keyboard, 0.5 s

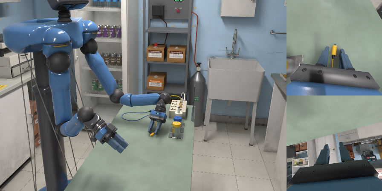R -87 656 1156, 76 57 -31, 38 0 93, 34. L 63 791 1585, -33 71 -62, -88 0 47, 34. Base. Camera 815, 0 34 94, 100 -1 0

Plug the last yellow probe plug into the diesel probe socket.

L> a3 f7 s5 x34
